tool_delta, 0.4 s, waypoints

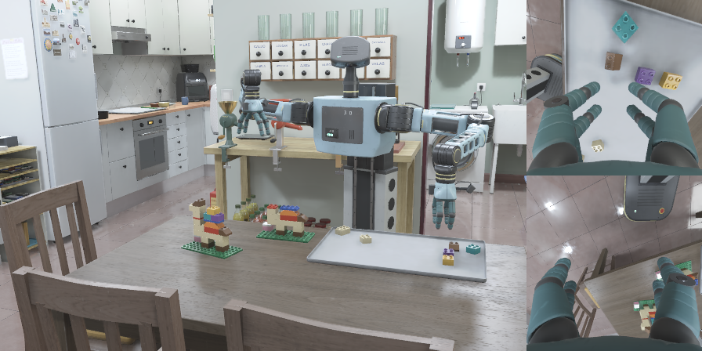R -48 275 2185, 0 100 0, 74 0 -67, 112, tips 19 -66 131, 19 66 131, -19 66 131, -19 -66 131. L 564 512 1628, -1 100 1, -16 0 -99, 37, tips 19 26 131, 19 -27 131, -19 -27 131, -19 26 131. Camera 609, 0 21 98, 100 2 0

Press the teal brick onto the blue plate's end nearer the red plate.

R500500500500500500500t500500500i500500500m500500500r500500500 L595516529500501497501t500500500i500500500m500500500r500501500
